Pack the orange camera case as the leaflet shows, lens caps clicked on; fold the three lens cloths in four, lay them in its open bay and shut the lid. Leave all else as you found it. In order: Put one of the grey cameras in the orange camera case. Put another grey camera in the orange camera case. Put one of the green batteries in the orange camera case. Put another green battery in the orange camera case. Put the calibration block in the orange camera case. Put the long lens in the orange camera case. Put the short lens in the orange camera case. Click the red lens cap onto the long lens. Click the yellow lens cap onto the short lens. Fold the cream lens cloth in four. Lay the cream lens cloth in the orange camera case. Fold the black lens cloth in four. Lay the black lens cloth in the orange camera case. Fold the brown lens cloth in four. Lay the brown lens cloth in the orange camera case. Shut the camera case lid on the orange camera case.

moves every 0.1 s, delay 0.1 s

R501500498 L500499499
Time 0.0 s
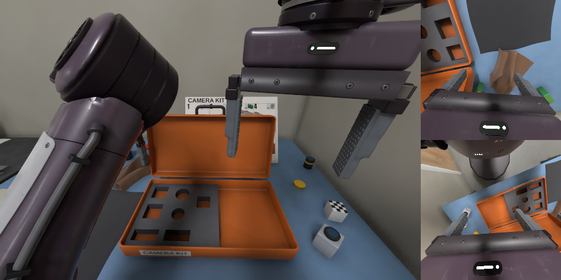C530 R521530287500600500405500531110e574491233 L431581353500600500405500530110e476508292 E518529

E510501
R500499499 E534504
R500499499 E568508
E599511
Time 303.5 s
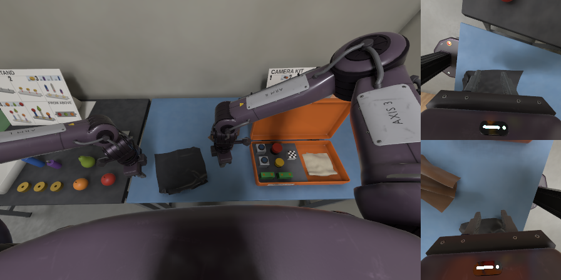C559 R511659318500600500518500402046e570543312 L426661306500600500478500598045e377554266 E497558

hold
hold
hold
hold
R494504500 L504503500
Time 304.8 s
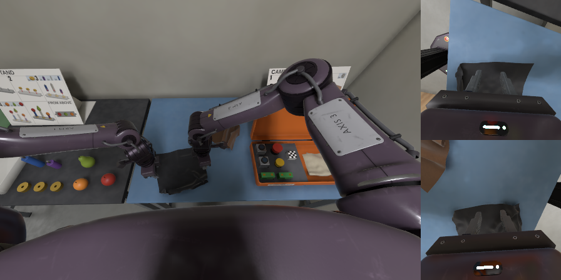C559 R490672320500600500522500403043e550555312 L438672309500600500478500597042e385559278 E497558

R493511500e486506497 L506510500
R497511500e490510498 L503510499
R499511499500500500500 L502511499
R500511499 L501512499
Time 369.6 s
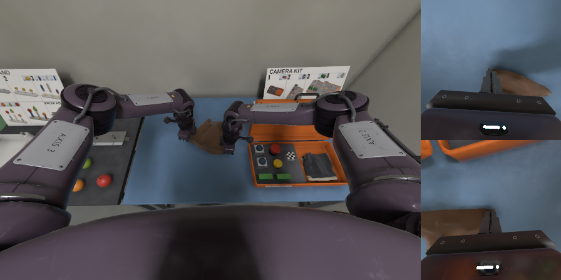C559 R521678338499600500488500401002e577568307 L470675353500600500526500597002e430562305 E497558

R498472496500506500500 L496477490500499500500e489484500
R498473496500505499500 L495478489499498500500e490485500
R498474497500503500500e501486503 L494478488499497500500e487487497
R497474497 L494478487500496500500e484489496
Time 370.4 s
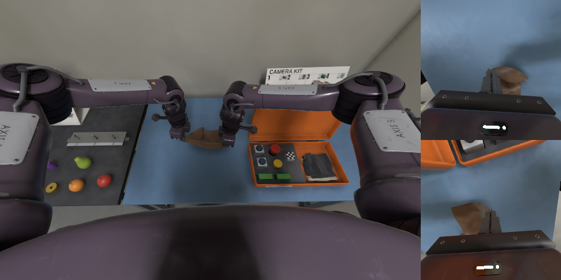C559 R518656336500600500486500401002e580557308 L466655343500600500513500599002e415550301 E497558

R492474496500489500500e494481503 L491473475499489500500
R493475496500489500500 L491474475500489500500
R492475496500488500500e492472502 L492475475500489500500
R493477495500488500500e489469501 L493478474499489500500e487486490
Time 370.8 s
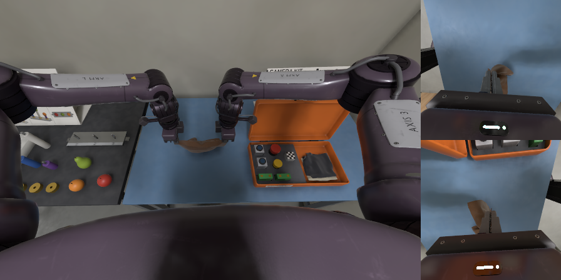C559 R515644335500600500504500400002e579550309 L462644333500600501495499600002e404545296 E497558

R494478495500489500500e491473500 L496479474499488500500e491481491
R495481494499488500500e492477499 L499481473500488500500e493485492
R497484493499488500500e494483499 L502485472500488500500e496487493
R497487493500488500500 L505487472499488500500e498487495
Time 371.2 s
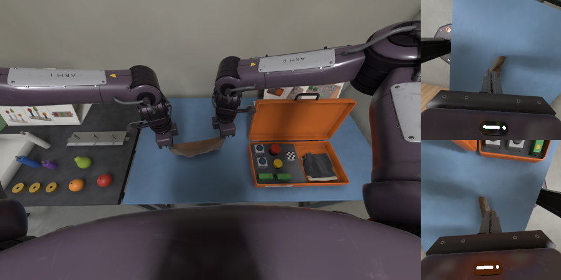C559 R512634333500600500523500403002e576537309 L460634321500600500478500597002e398538291 E497558

R497489493500488500500 L507488471499487500500e499492497
R497489492500488500500 L507489471500487500500e500490497
R497489492500487500500 L508490472500488500500e503486498
R497490492500487500500 L508490471500488500500e504491499
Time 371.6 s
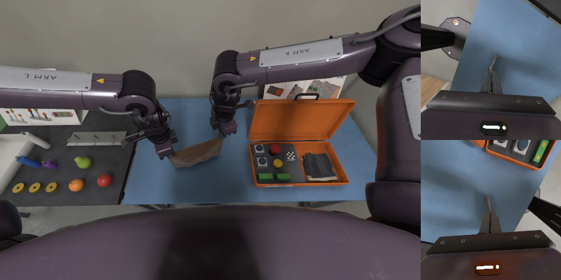C559 R510629331500600500541500409002e575533308 L462629309500600500459500591002e397532288 E497558

R497490492500488500500 L508489471499488500500e501495499
R497489492500488500500 L507489472499488500500e501495499
R498490492500488500500 L507491473500488500500
R498491493500490500500 L507492475500489500500
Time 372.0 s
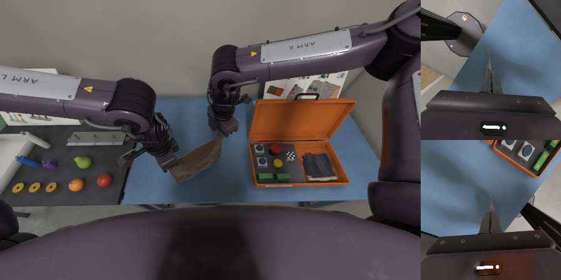C559 R508625328500600500558500418002e575529307 L465624297500600500443500582002e397528288 E497558

R499493495500493500500 L505493482500492500500
R500496496500495500500 L503495488500495500500
R500498497500497500500 L502498493
hold
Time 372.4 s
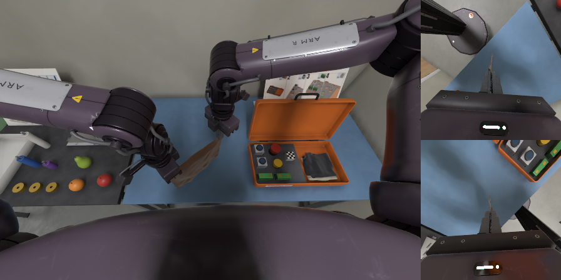C559 R508622326500600500567500426002e575527307 L467622289500600500433500574002e398527288 E497558

hold
hold
hold
R501499499 L501499499
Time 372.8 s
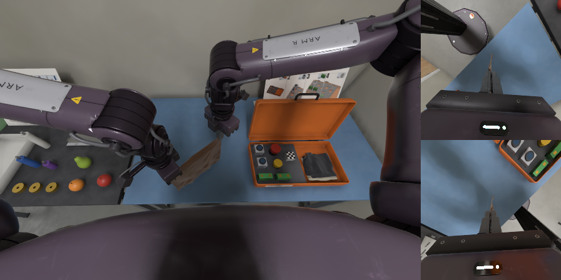C559 R508622325500600500568500427002e575527307 L467622288500600500433500574002e399527288 E497558

L502499499
hold
hold
hold
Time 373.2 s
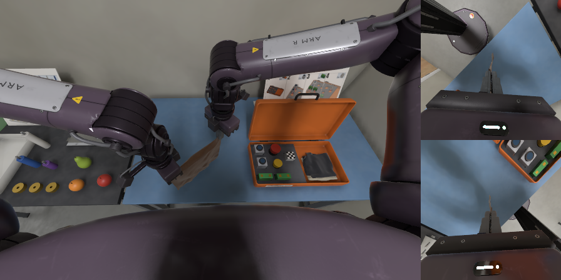C559 R508621325500600500568500427002e575527307 L468621289500600500433500574002e399527289 E497558

hold
hold
hold
hold
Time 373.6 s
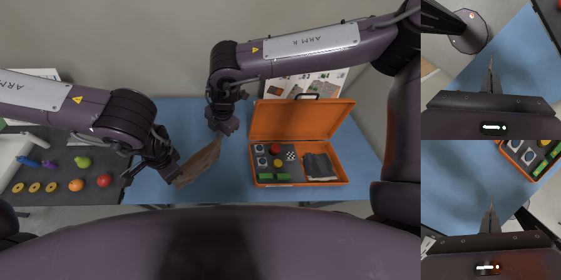C559 R508621326500600500568500427002e575527307 L468621289500600500433500574002e399527289 E497558

R500506499 L500506499
R499513501 L498513501
R498518503 L497517503
R496518504 L496518504
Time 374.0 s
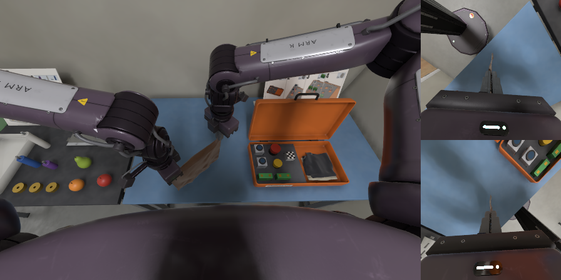C559 R507624326500600500568500427002e574528308 L467624289500600500433500574002e399529290 E497558

R492516507 L493517507
R489514510 L489514510
R488513512 L487512512
R487512512 L487512512
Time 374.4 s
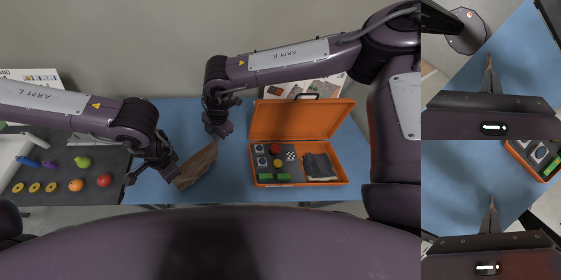C559 R504632329500600499568500427002e569533310 L464632292500600500433500574002e397534289 E497558

R488513512 L488513512e494505496
R489513512 L489514512e496504497
R489514512 L490514512
R490515512 L490514512
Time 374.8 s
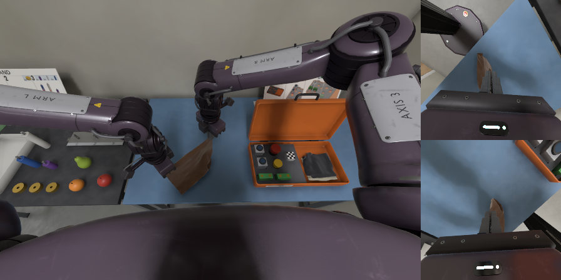C559 R498639336500600499568499427002e559538312 L458639299500600500433500574002e393537286 E497558

R490515511 L489515512
R489514511 L489515511
R489514511 L489514511
R489515511 L490514511
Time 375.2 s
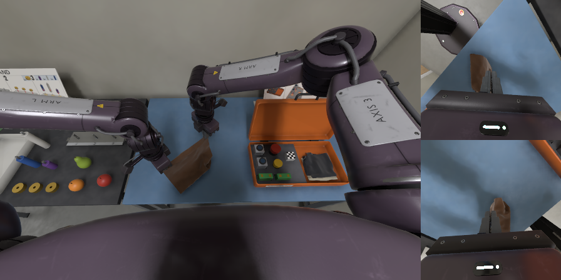C559 R493646342500600500568499427002e552544313 L452646305500600500433500574002e391541285 E497558

R490515511 L490515512
R490514512 L490515512
R490514512 L490514511e498516499
R490515511e474513497 L490514511
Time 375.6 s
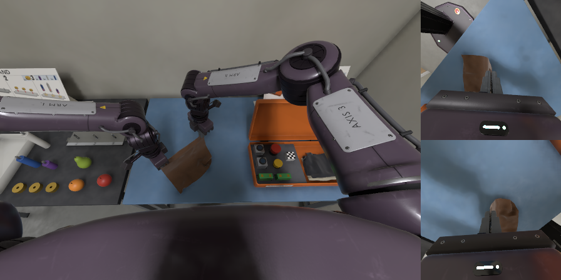C559 R488652347500600499568499427002e545548312 L448652310500600500433500574002e391544285 E497558

R490515511 L489515511
R490514511 L490514511
R492511508e479521493 L492512508
R495507505e485518493 L495507507
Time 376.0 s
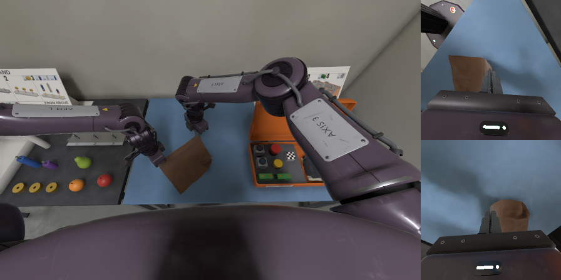C559 R483660352500600499568499427002e535555310 L443660315500600500433500574002e390549285 E497558

R498504502 L498503503
hold
hold
hold
